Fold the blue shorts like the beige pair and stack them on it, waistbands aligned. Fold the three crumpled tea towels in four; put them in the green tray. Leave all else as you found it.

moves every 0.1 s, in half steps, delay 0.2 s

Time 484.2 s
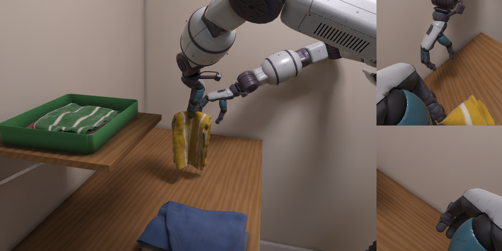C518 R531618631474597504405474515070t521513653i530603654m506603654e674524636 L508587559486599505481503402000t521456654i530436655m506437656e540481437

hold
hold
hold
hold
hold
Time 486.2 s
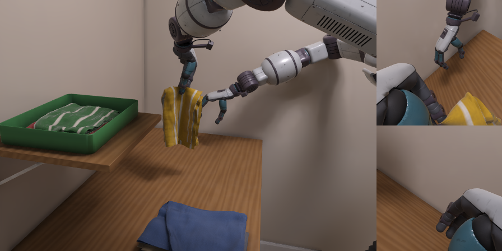C518 R531618631474597504405474515070t521513653i530603654m506603654e674524636 L498564557481598497479493402000t521456654i530436655m506437656e542474435

L471452493493500505500
L467454492493500503500
L467454490493502503500
L465456490493502503500
L465456490493500505500
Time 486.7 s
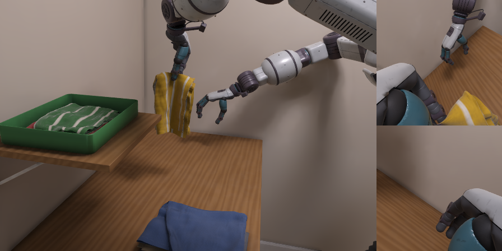C518 R531618631474597504405474515070t521513653i530603654m506603654e674524636 L490550555478597491478486403000t521456654i530436655m506437656e544471438

L467456490493500503500
L467456490495502503500
L466458488495502503500
L464460486495500503500
L464460486495500503500
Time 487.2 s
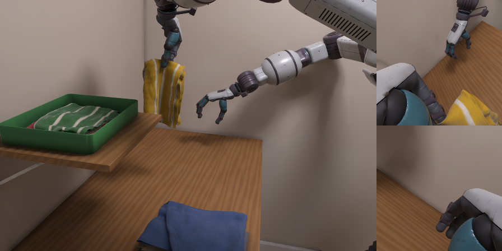C518 R531618631474597504405474515070t521513653i530603654m506603654e674524636 L481538552475596486478481405000t521456654i530436655m506437656e546470442

L462460485495500503500
L462460485495500503500
L462462485495500503500
L464464486493500503500e500524524
L464466486493500503500e498530526
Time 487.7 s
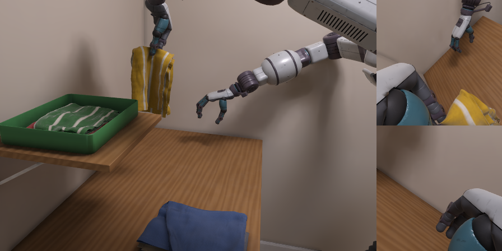C518 R531618631474597504405474515070t521513653i530603654m506603654e674524636 L472529548473595483478477405000t521456654i530436655m506437656e546471447

Re498498500 L466470486495500503500e498528526
L470474487495500503500e502526527
L475470490e507518530
L480486488496500501500e507522532
L483490493e508518526
